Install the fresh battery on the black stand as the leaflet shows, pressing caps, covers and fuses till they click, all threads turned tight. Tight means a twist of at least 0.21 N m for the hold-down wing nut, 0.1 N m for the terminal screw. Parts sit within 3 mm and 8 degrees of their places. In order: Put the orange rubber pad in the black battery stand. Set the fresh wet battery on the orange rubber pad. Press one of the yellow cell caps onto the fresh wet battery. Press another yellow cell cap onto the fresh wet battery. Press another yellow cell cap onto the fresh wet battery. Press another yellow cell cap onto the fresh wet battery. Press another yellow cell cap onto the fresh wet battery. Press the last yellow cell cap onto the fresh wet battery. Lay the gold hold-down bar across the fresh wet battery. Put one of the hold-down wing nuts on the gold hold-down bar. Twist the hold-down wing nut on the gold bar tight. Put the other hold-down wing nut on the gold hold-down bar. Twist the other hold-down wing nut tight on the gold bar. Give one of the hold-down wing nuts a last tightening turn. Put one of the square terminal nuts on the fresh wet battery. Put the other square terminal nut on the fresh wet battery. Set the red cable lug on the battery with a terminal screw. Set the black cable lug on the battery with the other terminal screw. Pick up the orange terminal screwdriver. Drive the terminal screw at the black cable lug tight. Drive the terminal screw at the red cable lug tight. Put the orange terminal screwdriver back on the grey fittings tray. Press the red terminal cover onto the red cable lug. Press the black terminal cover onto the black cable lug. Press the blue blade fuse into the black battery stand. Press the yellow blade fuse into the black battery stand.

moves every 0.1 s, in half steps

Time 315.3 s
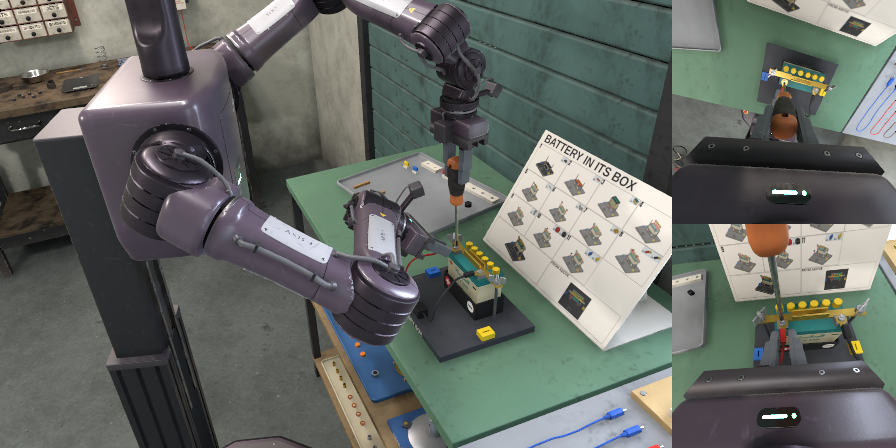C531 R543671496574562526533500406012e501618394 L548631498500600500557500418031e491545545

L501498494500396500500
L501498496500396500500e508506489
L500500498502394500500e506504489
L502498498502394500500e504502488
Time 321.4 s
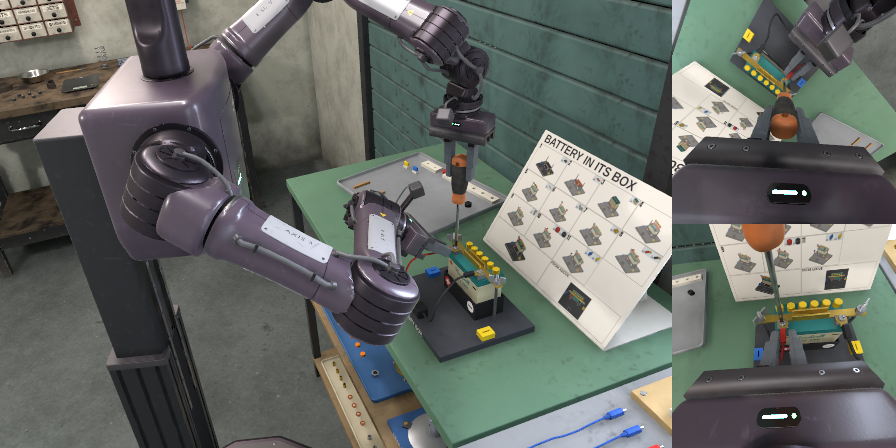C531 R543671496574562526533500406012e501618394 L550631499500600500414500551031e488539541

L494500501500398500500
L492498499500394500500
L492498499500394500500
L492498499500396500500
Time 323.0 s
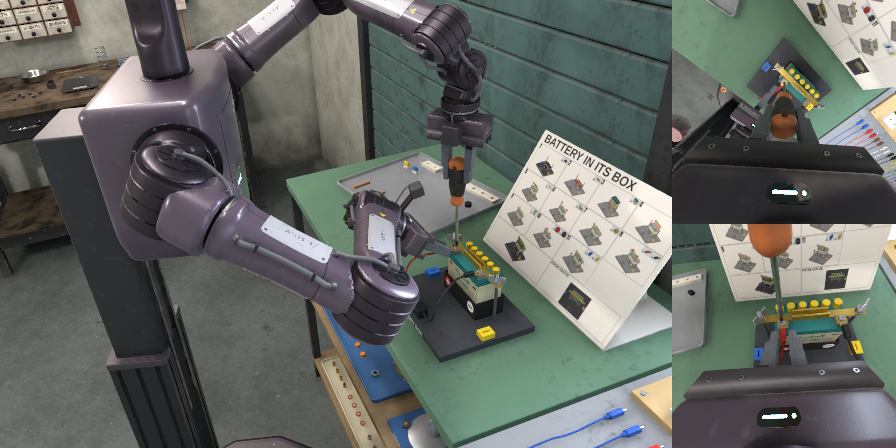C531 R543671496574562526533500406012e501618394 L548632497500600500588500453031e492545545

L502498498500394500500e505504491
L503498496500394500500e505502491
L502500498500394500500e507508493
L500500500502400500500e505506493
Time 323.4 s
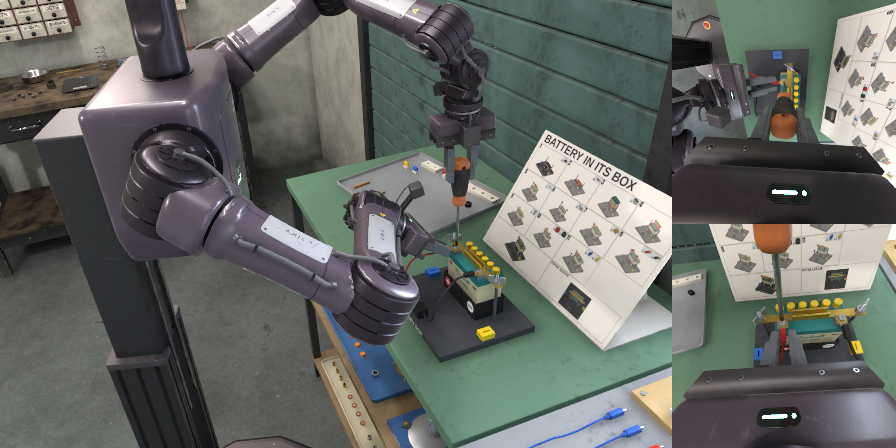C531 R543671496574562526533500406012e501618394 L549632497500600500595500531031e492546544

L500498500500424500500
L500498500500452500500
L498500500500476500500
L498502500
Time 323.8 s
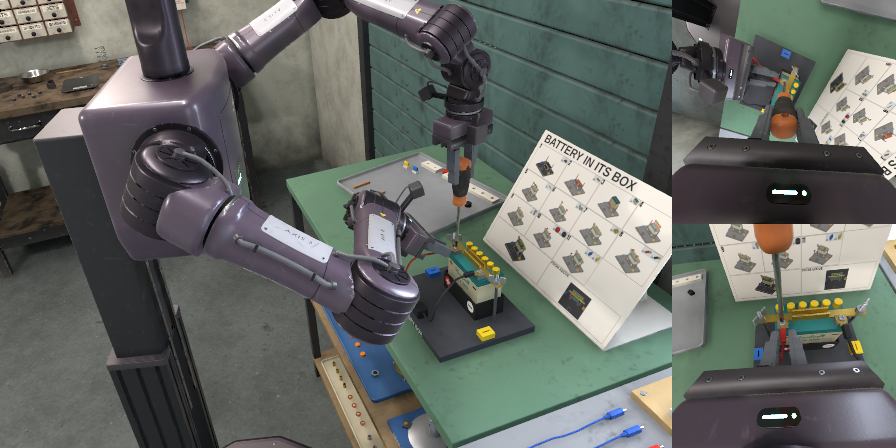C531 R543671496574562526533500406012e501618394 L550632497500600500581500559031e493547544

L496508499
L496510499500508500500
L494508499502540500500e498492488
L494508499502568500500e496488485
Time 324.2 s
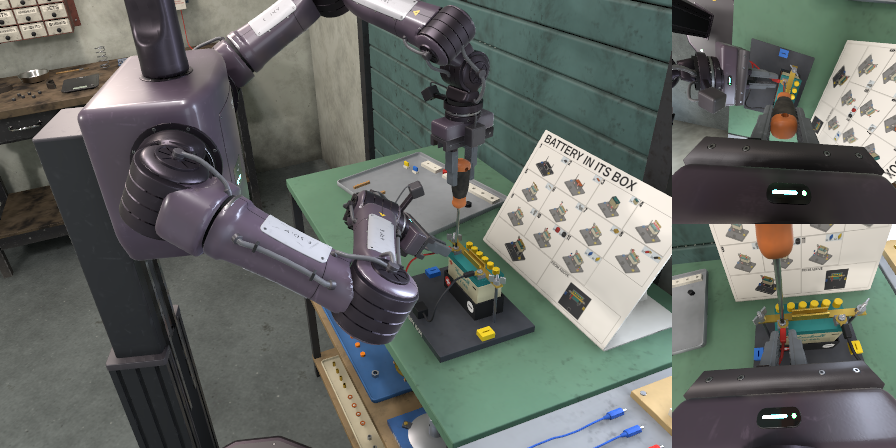C531 R543671496574562526533500406012e501618395 L549632497500600499590500543031e493547544

L494508499502552500500e498492488
hold
hold
L498508502500504500500
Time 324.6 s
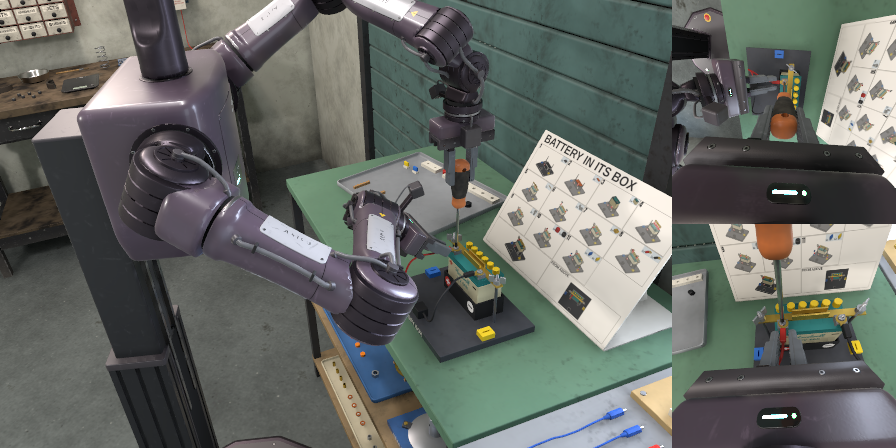C531 R543671496574562526533500406012e501618394 L549632497500600500596500529031e492545543

hold
hold
L496508499502540500500
L494508499502574500500
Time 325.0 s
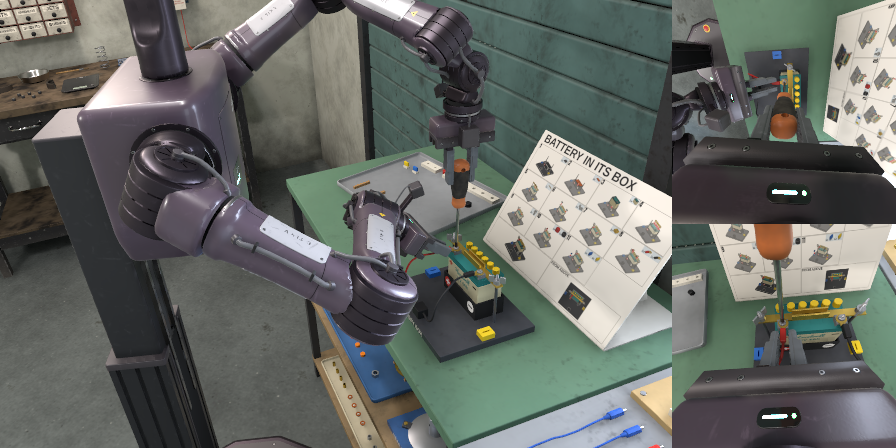C531 R543671496574562526533500406012e501618394 L549632497500600499598501518031e491544543

L494508499502556500500
L496508501500522500500
hold
hold
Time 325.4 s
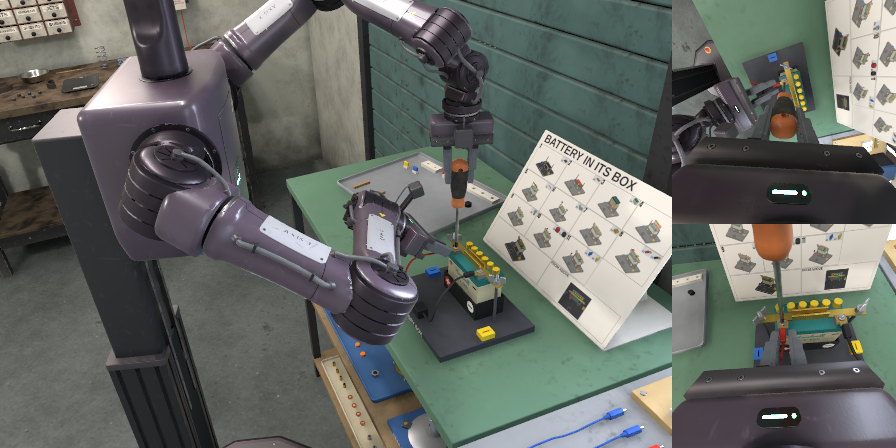C531 R543671496574562526533500406012e501618394 L549632497499600499600500495031e491543543

R500498500498500500513 L498508500502494500500
R496496497 L498504500502486500500
R485486494500500500500 L498484502500488500500
R469476488 L497464510500498498500
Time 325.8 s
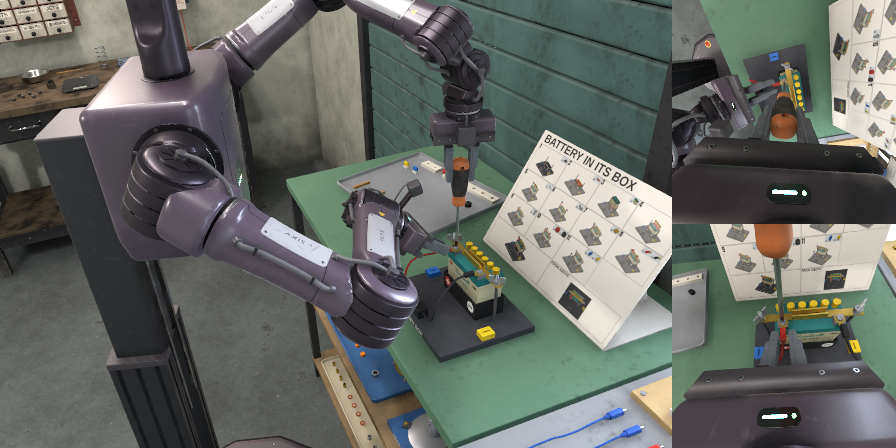C531 R542670495574562526533500406014e501619394 L549631497499600499600501502031e491543543

R459464476500500500500 L498460544504514499500e481474503
R459460464 L497472580508526499500e475474517
R476464442500500502500 L502486601508532499500e478482527
R495468423 L506500612508536499500e481492534
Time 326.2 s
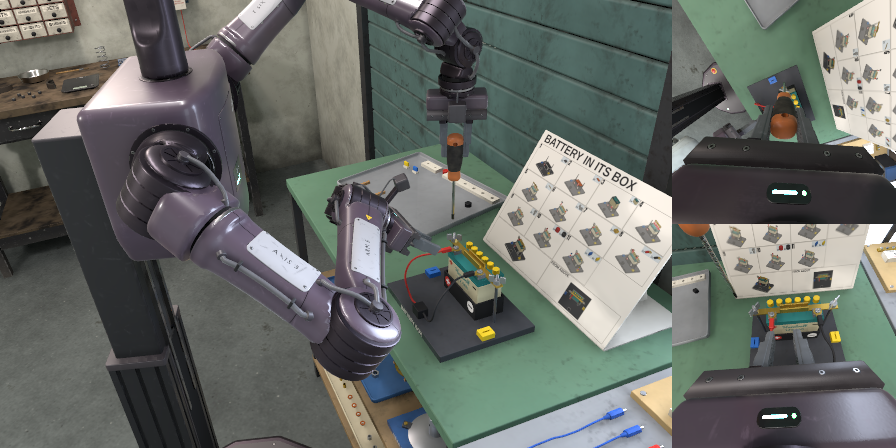C531 R535662485574563526533500406025e495623385 L550626515501600504598500482031e485538548

R507472408497500504500 L508510612508536497500e486508544
R510474402 L507518610508536497500e487516549
R510474398499500504500 L505524608508536497500e491524551
R510472400499500504500e447478430 L505528606509536495500e490532555
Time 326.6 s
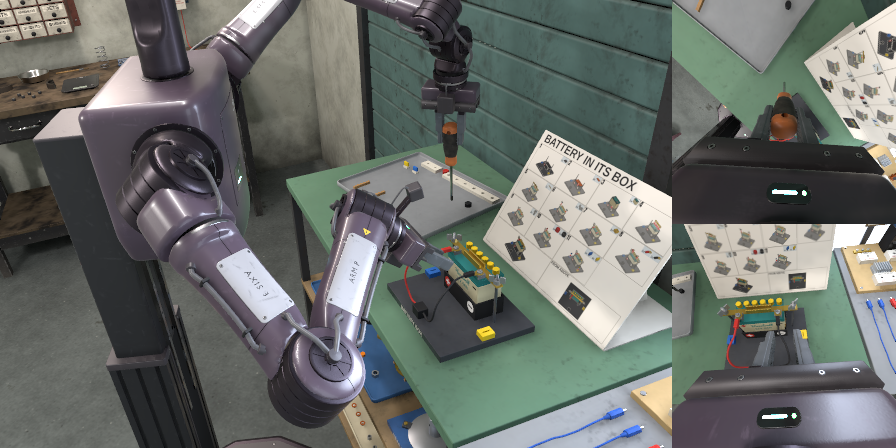C531 R538656463572565526534500406025e483622367 L552630539505599510590500456031e481540559

R510474400 L503532605509536495500e488538557
R512474401497502504500 L505532606509536495500e486544559
R512472401 L507532606507536493500e484548558
R512474401497500504500 L507534606507536493500e478548555
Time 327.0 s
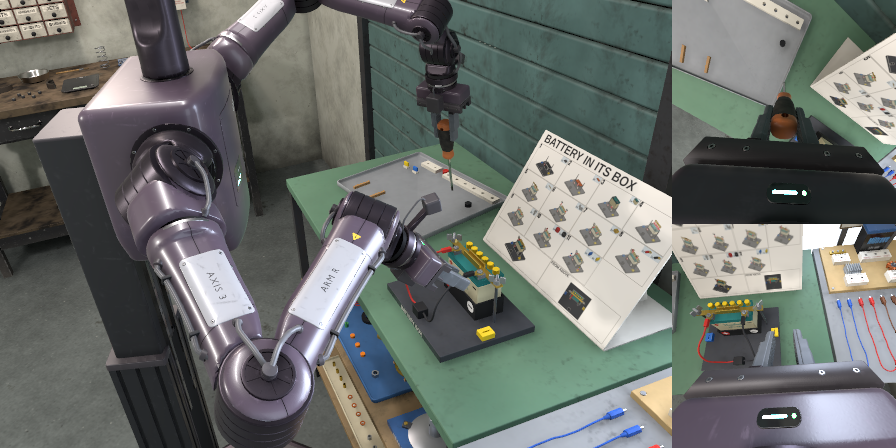C531 R541650441570567524533500406025e471611352 L554638563512598513574500433031e477549573

R510474400499500504500 L505534604507536493500e476554553
R510472398499500504500 L506532602507536493500e477558549
R510472398 L505532604505536493500e476554543
R512474399498500502500 L506534600505536493500e475552537
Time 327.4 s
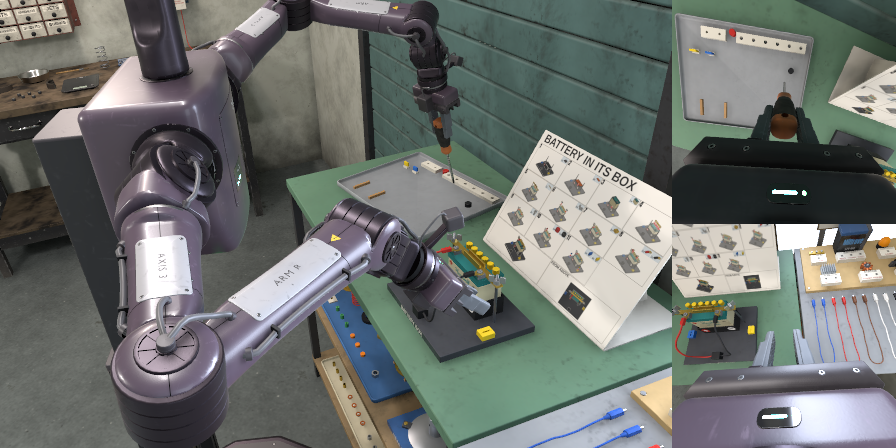C531 R544644419568569524533500406025e455593340 L555646586520597512554500416031e470561585

R512474401497500504500 L506550586505530493500e484556528
R510474404499500504500 L505564567503524494500e493556519
R509478421 L503562539503514496500e503546508
R506486440500500502500 L500550512
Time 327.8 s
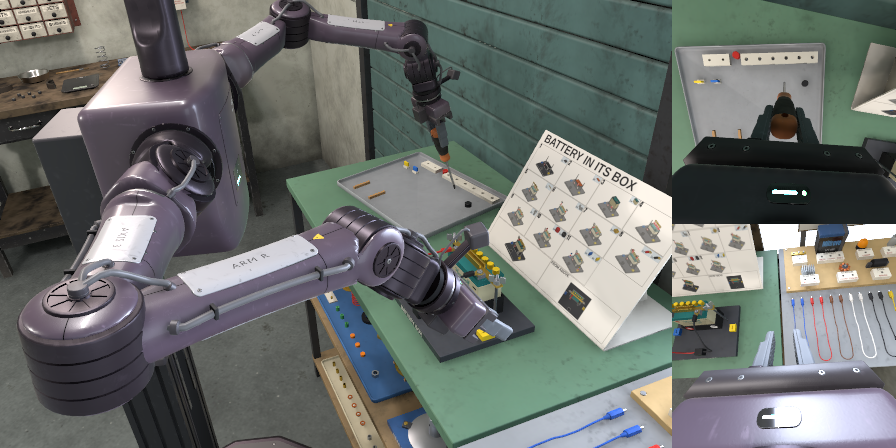C531 R546639401567571524533500406025e441578338 L556659599525596512541500409031e467572590

R503492466 L498526498
hold
L496498497
L496498499
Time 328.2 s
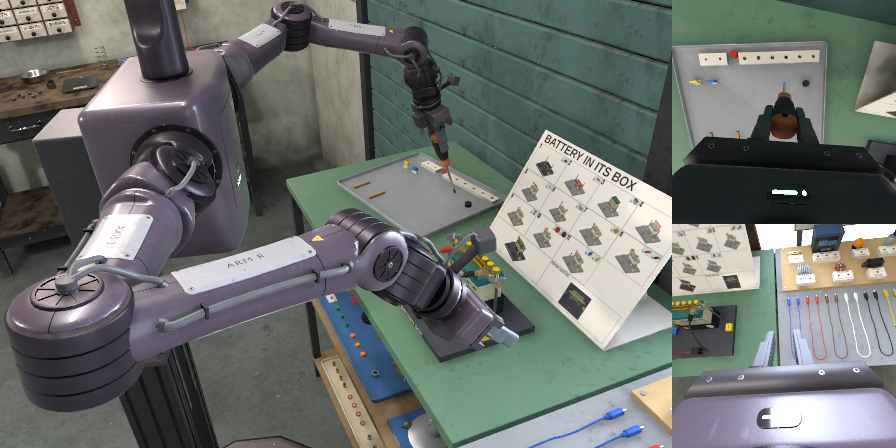C531 R547639398566571524534500406025e440576338 L557661598525596512541500409031e467574590

hold
hold
L498498498500502500508
hold
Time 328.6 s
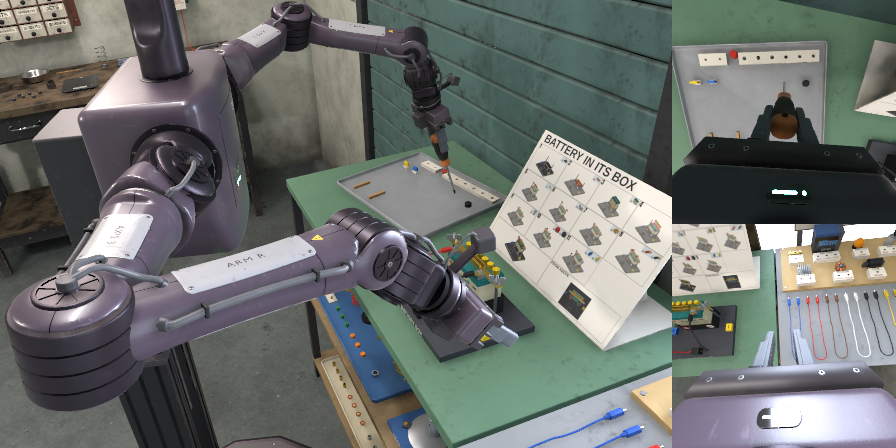C531 R547639398566571523533500406025e440576338 L557662598525596511540500408031e467574590

L498508500
L494518497498500500500
L477524491498500502500
L458524482497500506508
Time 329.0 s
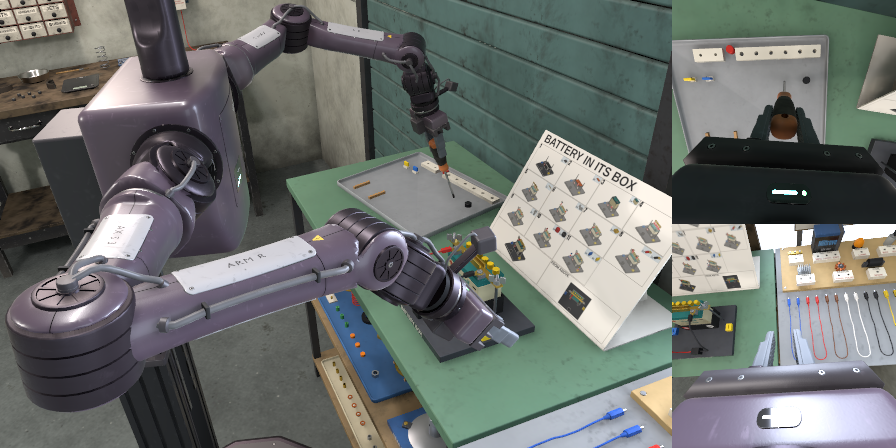C531 R547639398566571523533500406025e440576338 L554665597525596511540500408032e466575590

L441534475494500511508
L433546474494500515500
L437552475494500515500
L441556475494500515500
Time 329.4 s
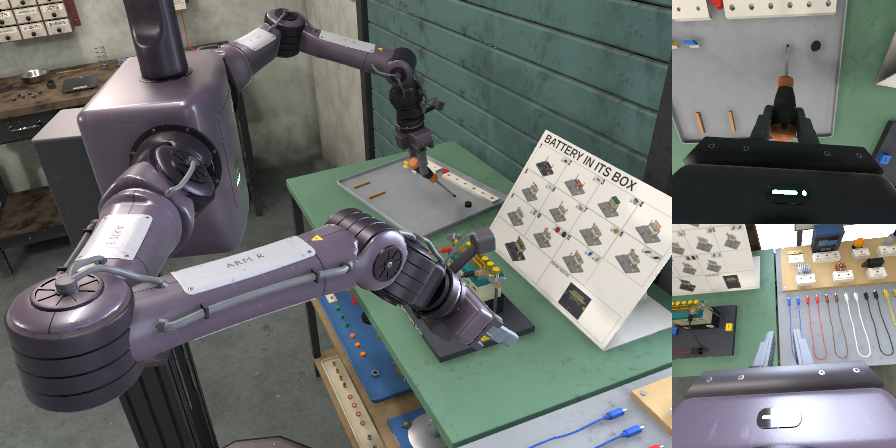C531 R546639398566571523533500406025e440577338 L541675592515599506540500408032e462578593

L447560478494500515500
L450564479492500515500
L458568482492500515500
L466568485494500513500
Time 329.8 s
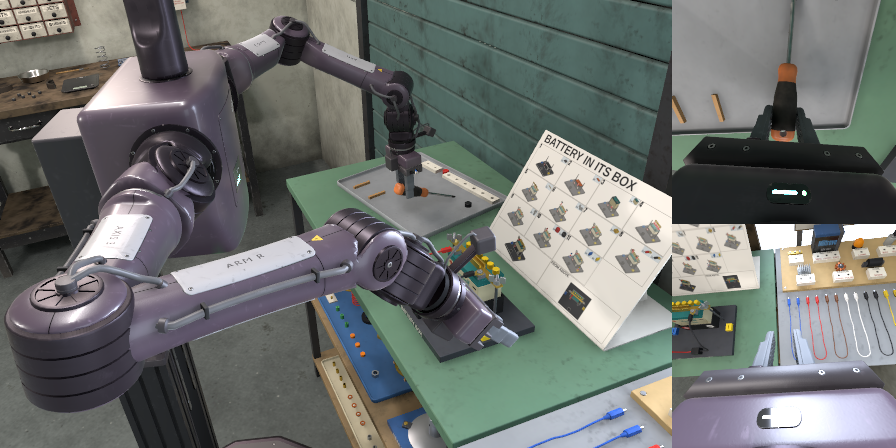C531 R546639398566571523533500406025e440577338 L531690587504600501540500408032e464582592

L475558488497500510500
L483546494
L488538496500500502500
L490532497
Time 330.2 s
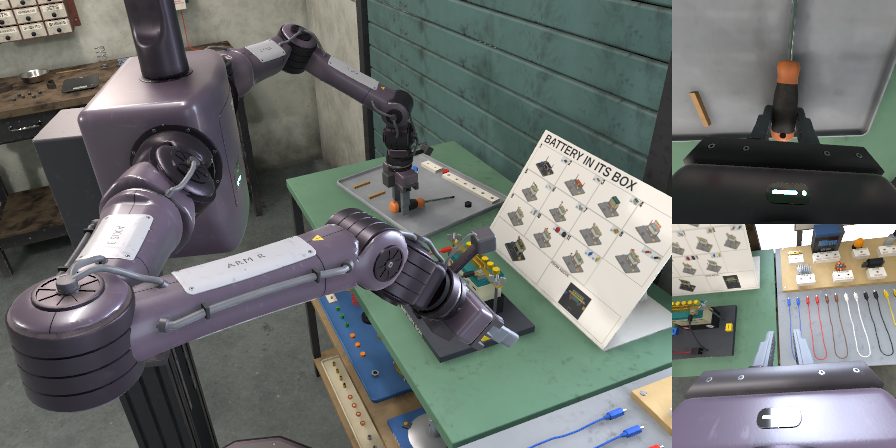C531 R547639398566571523533500406025e440577338 L528701586500600500540500408032e467587591

L494518497
L496504499
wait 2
L498500500500500502514
hold
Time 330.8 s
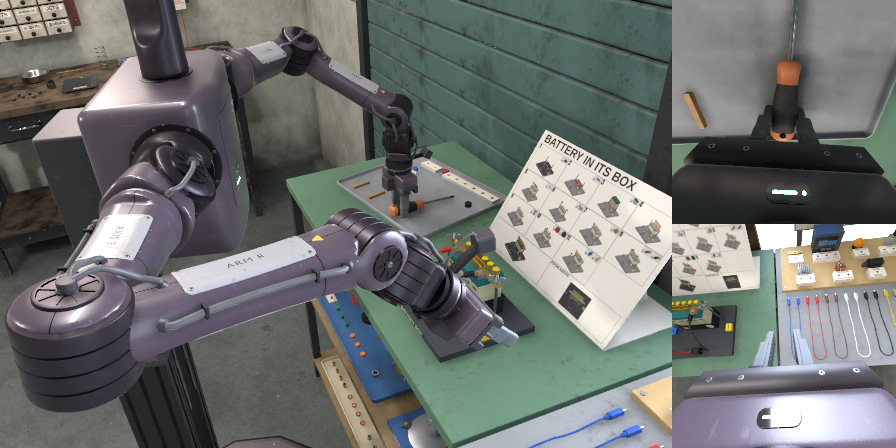C531 R546639398566571523533500406025e440577338 L528702586500600500540500408032e468588590

hold
hold
hold
hold
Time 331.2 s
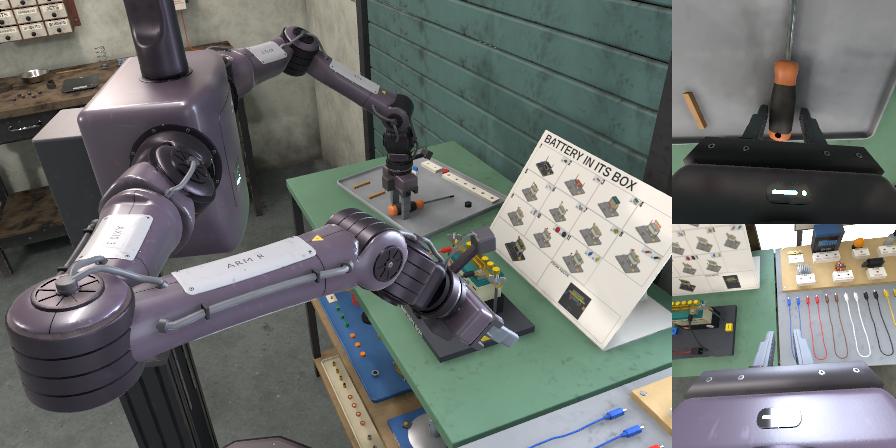C531 R547639398566571523533500406025e440577338 L528702586500600500540500408046e468588590

R496498499
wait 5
L498498502
hold
hold
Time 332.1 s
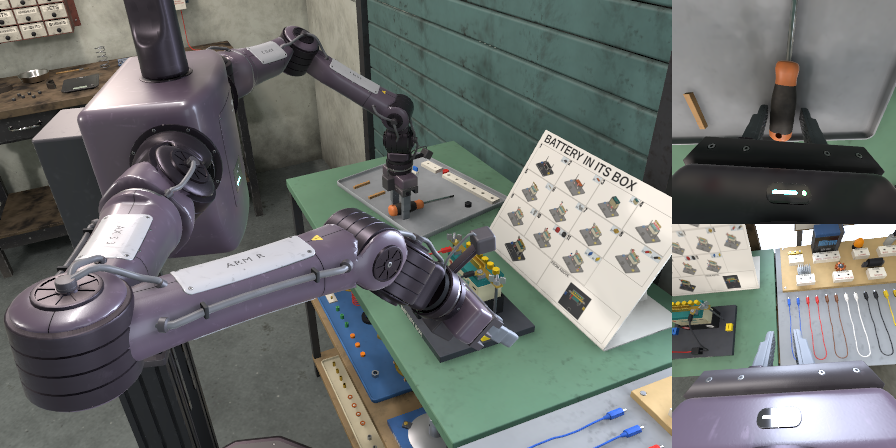C531 R546639398566571523533500406025e440576338 L528702586500600500540500408046e468588590

hold
L496476499
L495454503500500498483
L492440515498498498500
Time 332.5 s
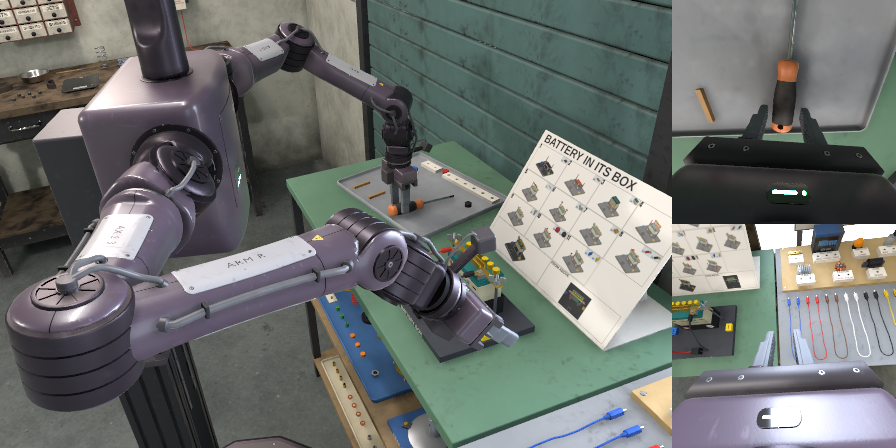C531 R547639398566571523533500406025e440576338 L527696587500600500540500408046e466586591

L485436534500494500500
L475450561500488500500
L466472584500484502500
L462482596500484502500
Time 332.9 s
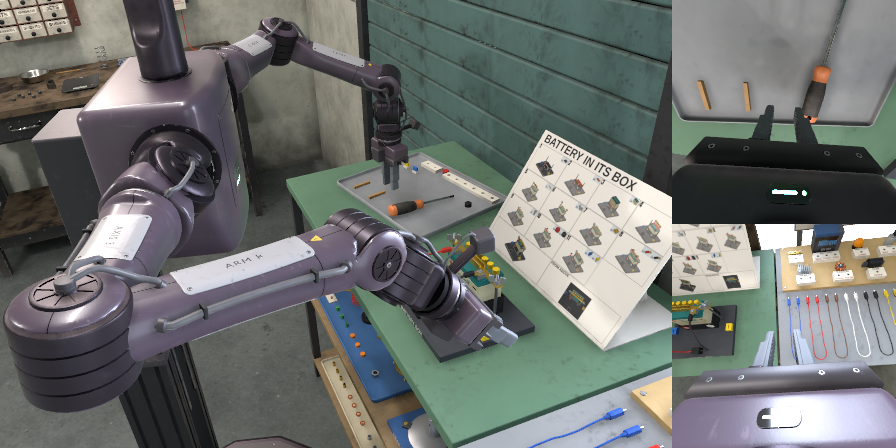C531 R546639398566571523533500406025e440576338 L522687601500600500549500413029e457583595

L462480598500484500500
L462480598500482498500
L462480596500482500500
L462480594500484500500
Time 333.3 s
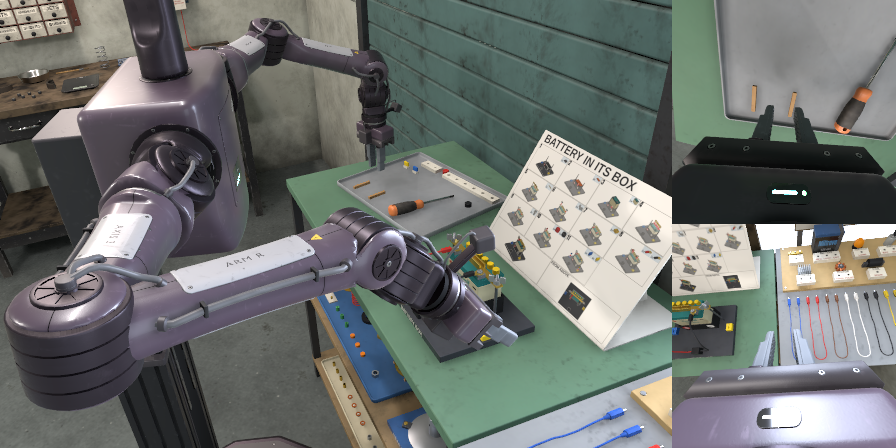C531 R546639398566571523533500406025e440577338 L514683623500600499560499420029e451583597

L463480588502484500500
L470484570502486500500
L481488552502490500500
L488492527
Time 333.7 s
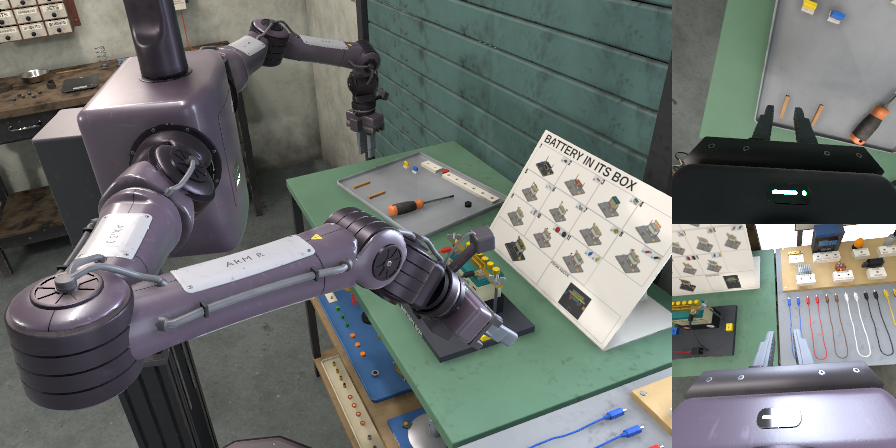C531 R546639398566571523533500406025e440577338 L509680638500600500567500425029e451584597

hold
L496498497500500500500
hold
L498498498
B500501499
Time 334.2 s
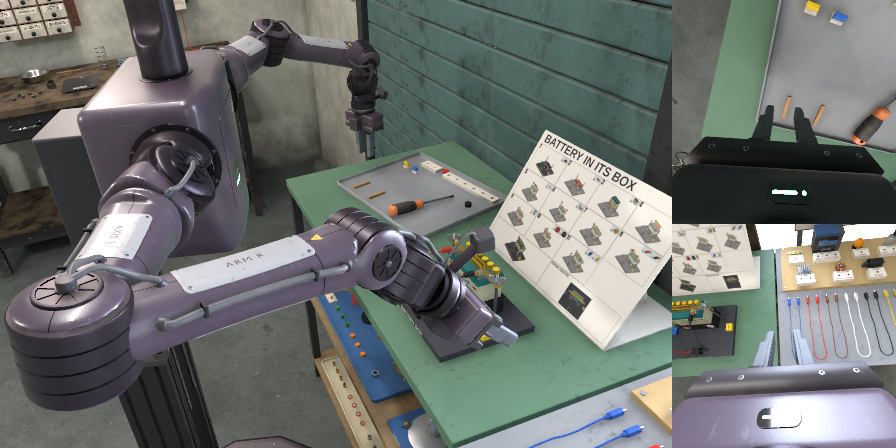C531 R546639398566571523533500406025e440577338 L508680638500600500567500425029e452584597

B499506493
B498516482
B498529469
B498540457
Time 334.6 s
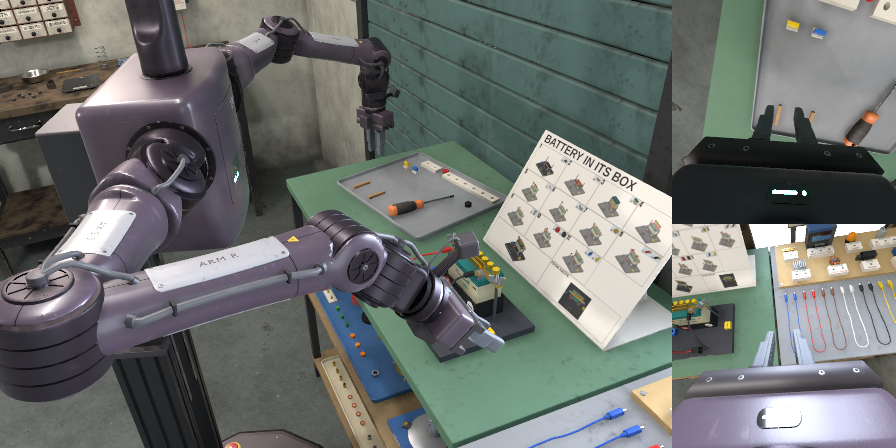C531 R540639397568571519527500404025e432577344 L519679638500600500561500421029e457584602

B497547449
B497551444
B497554441
B497553442
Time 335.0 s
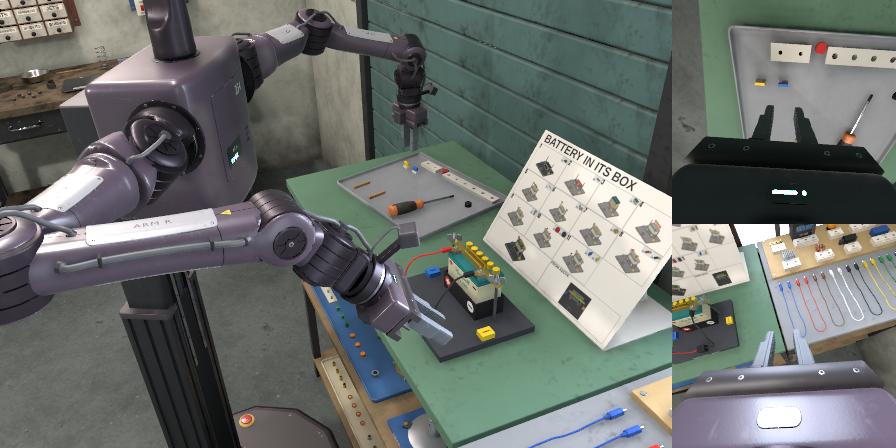C531 R526638401570571508512500401025e409577365 L541680642500600500549500413029e477584615

B497549445
B497543452
B498535461
B498525473
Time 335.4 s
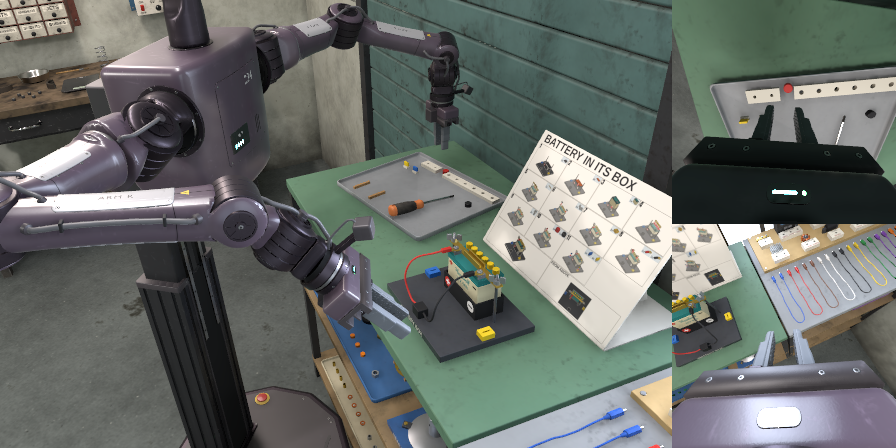C531 R512638405570571497496500400025e392577386 L566680641500600499534500406029e496584624

B499513485
hold
hold
hold
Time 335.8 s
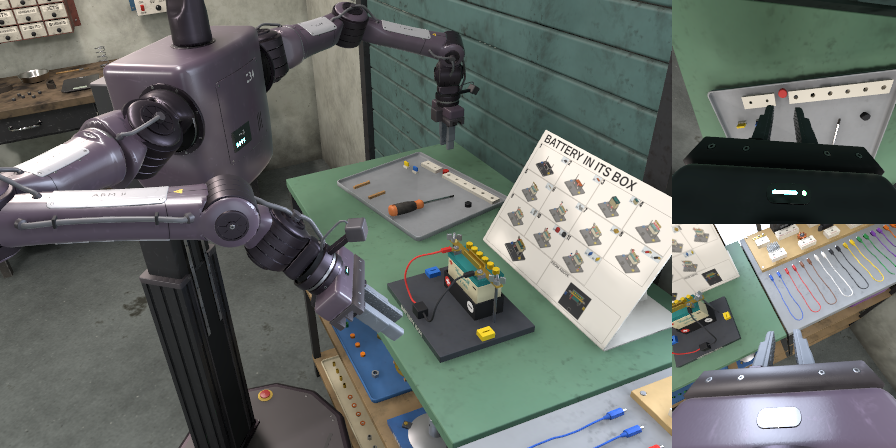C531 R511639404570571496494500400025e389576390 L568680640500600500533500405029e500584625

hold
hold
hold
hold
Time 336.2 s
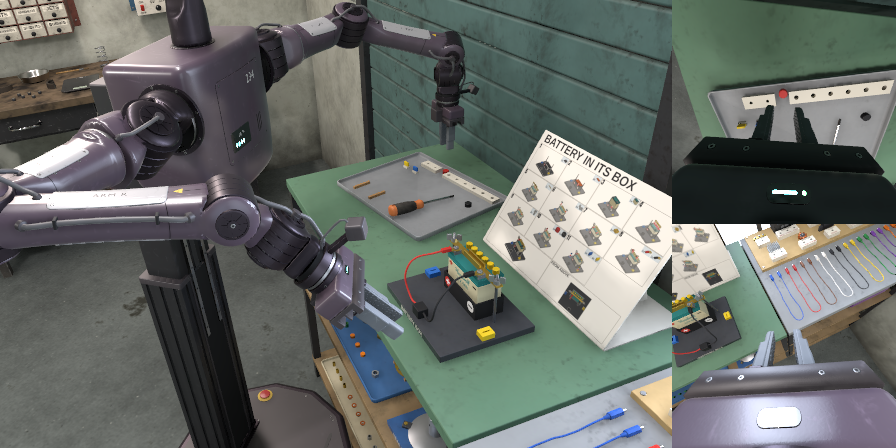C531 R511639405570571496495500400025e389577390 L568680640500600500533500406029e500584625

hold
hold
L494510497
L494526499
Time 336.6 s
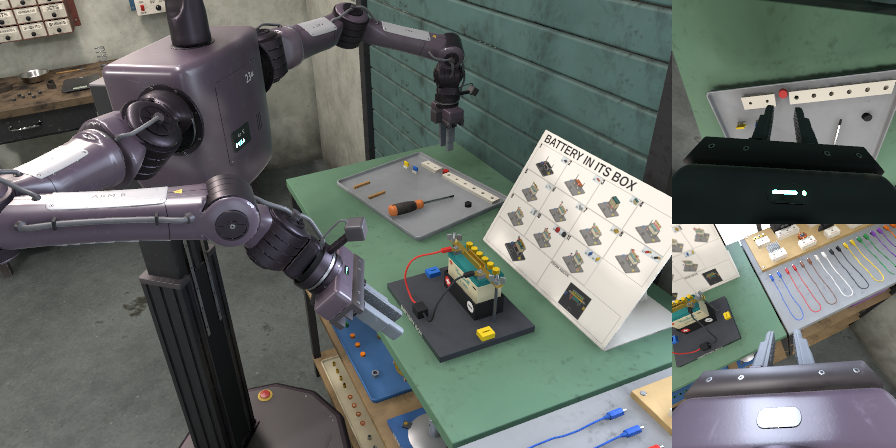C531 R511639404570571496495500400025e389577390 L567682640500600500533500406029e500584625

L492540501
L490548501
L492542501
L496528499
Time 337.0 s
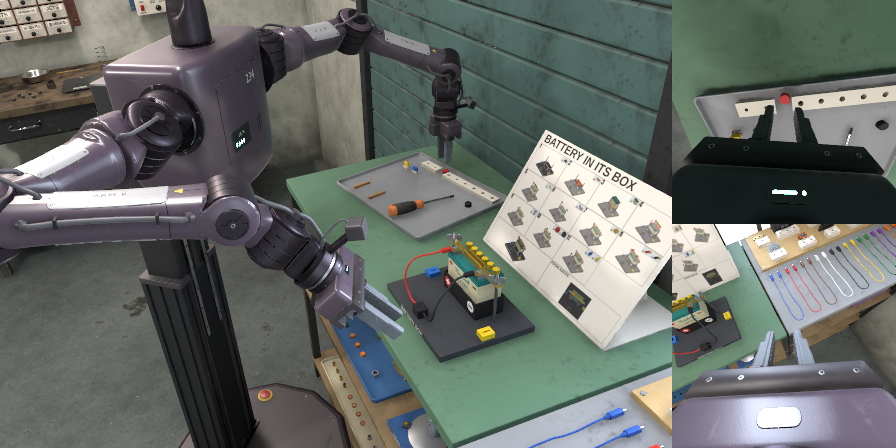C531 R511639405570571496495500400025e389577390 L566691640500600500533500405029e501587623

L498512498
hold
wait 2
L496498499
L496500499500498500471
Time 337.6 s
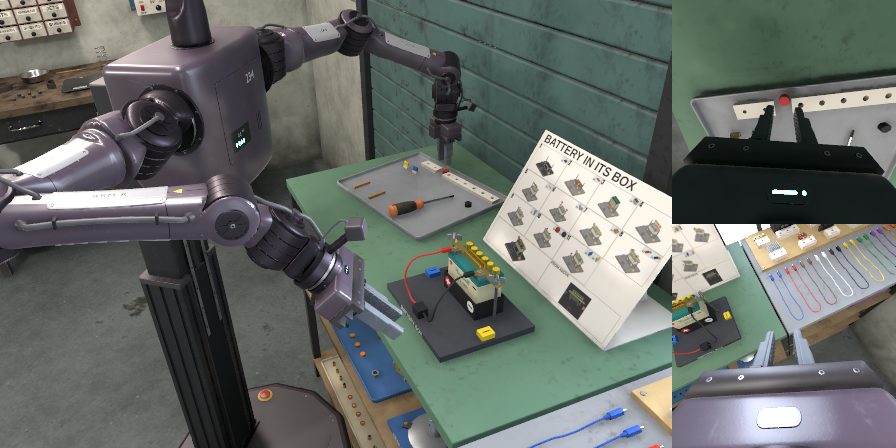C531 R511639405570571496495500400025e389577390 L566693640500600500533500405029e502588623

L500506500
L504512501
L504516501
L502516500
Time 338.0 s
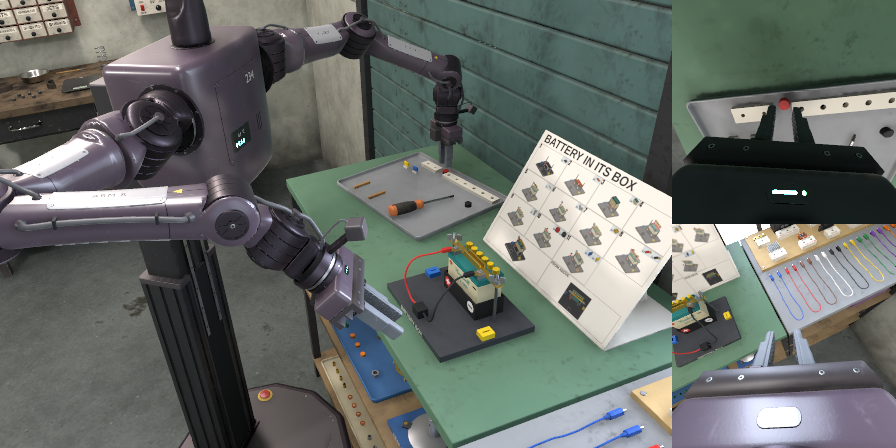C531 R511639405570571496495500400025e389577390 L567695641500600500534500406016e504590621

L500514500502500498500
L498512500
L496512499
L496512499
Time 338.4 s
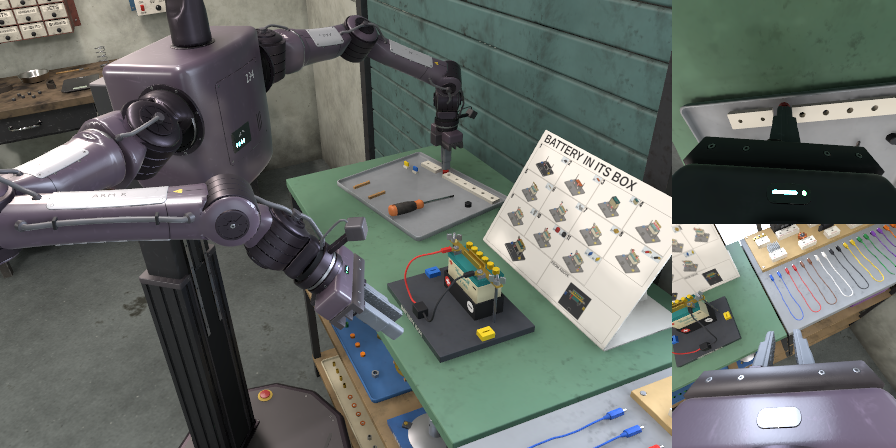C531 R511639405570571496495500400025e389577390 L568698641500600500534500406000e504592620

hold
L498500498
L493500495
L487500492
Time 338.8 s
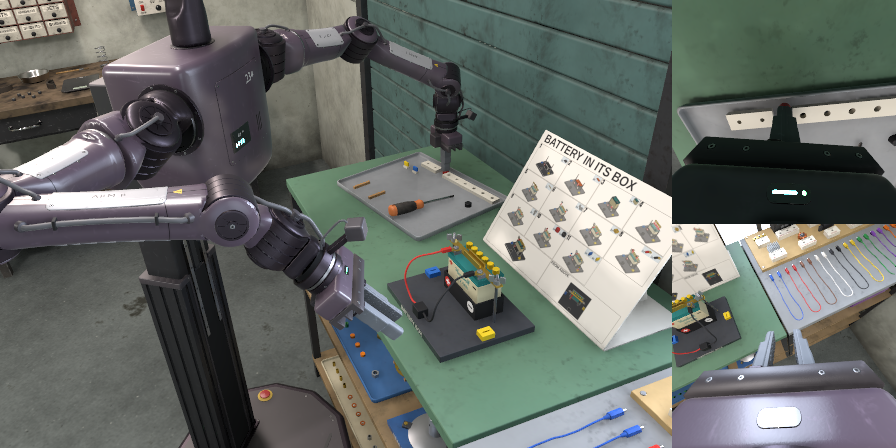C531 R511639405570571496495500400025e389577390 L567700640500600501534500406000e504592620

L485500492
L483500492
L483500492
L483500492
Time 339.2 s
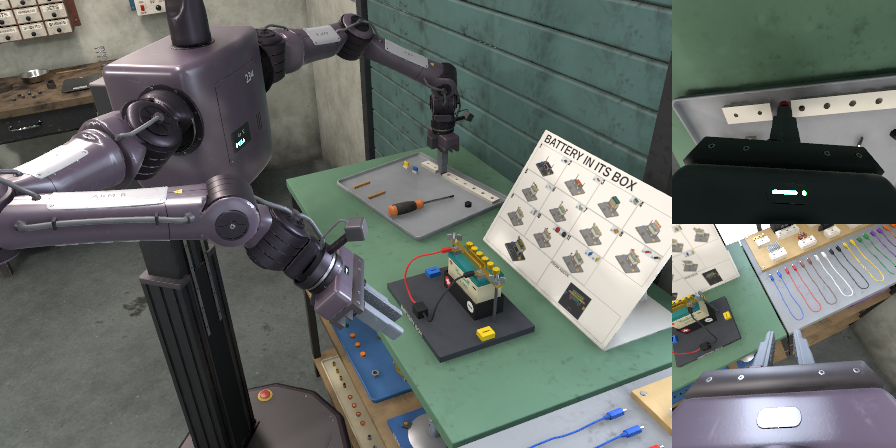C531 R511639405570571496495500400025e389577390 L564700639501600501534500406000e501591623

L483500492
L483500494
L483500492
L483500492
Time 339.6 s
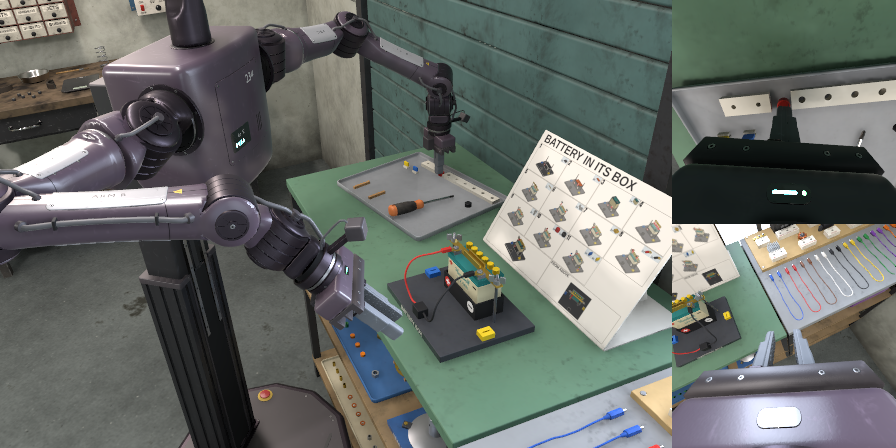C531 R511639405570571496495500400025e389577390 L561700637501600501534500406000e498590626

L483500492
L485500492
hold
L496498499
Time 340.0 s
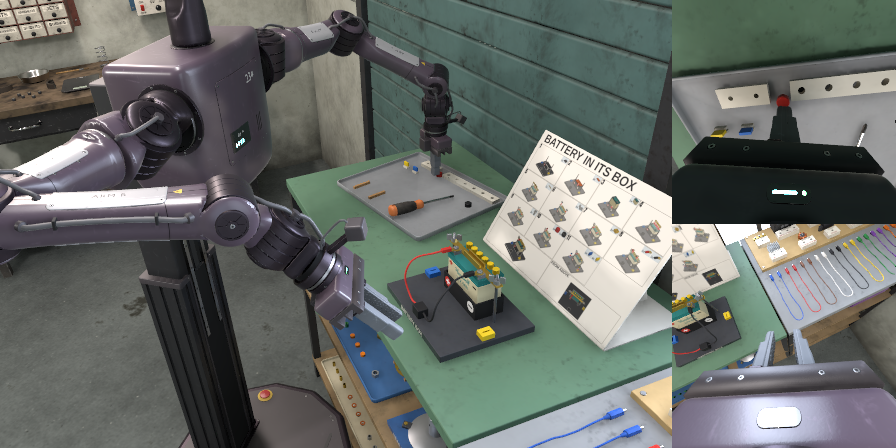C531 R511639405570571496495500400025e389577390 L559700635501600501534500406000e496589627

L498486500
L498474500500498500529
L494470499500488500500
L492474497500478500500
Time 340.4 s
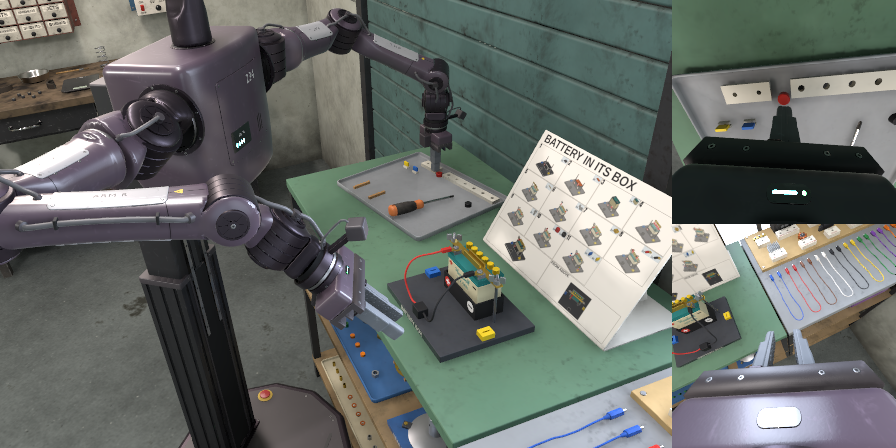C531 R511639405570571496495500400025e389577390 L559696636500600501537500407003e494588629

L494480497500474500500
L494484497500476500500
L496490497500486500500
hold
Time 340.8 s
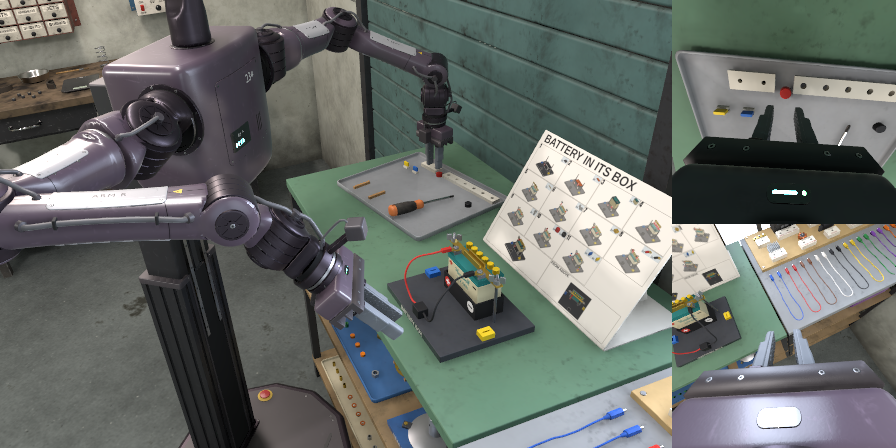C531 R511639405570571496495500400025e389577390 L558693635500600501551500414029e492587630

hold
L500486500500514500500
L500478502500532500500
L502482502500552500500
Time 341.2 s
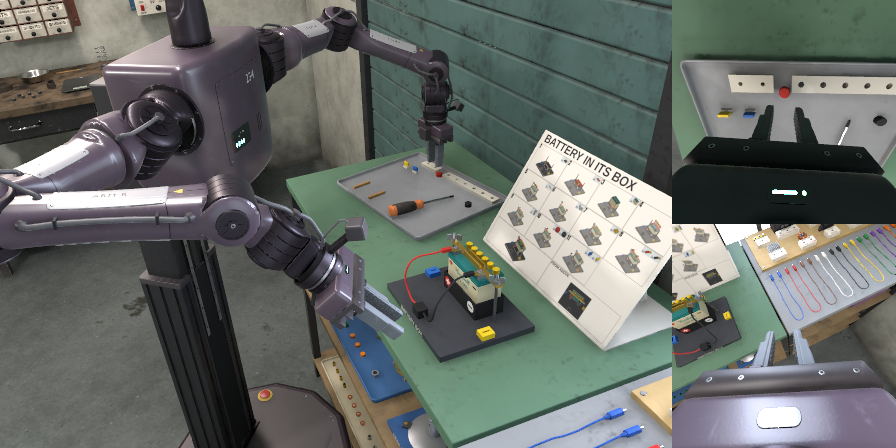C531 R511639405570571496495500400025e389577390 L558690635500600501542500409029e492587630

L501492504500568500500
L503496505500576500500
L505498505500576500500e513492492
L506498503500578500500
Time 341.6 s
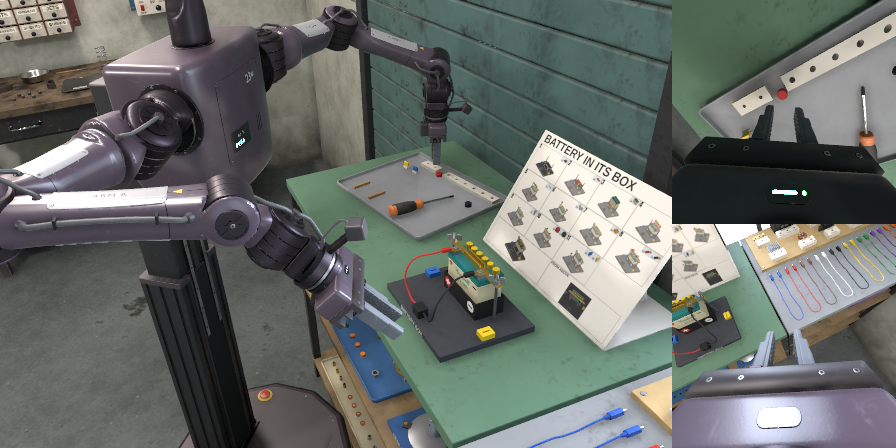C531 R511639405570571496495500400025e389577390 L559690636500600500488500401029e493586629

L503498505500578500500
L501498506500576500500
L503498505500574500500
L504500503500568500500
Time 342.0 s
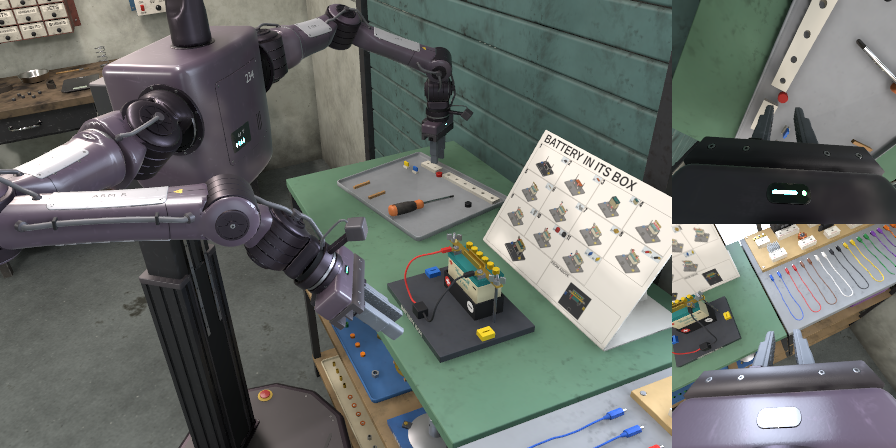C531 R511639405570571496495500400025e389577390 L561690638500600500436500423029e495585628

L502502502500558500500
L500510502500540500500
L498516502500524500500
L498512502
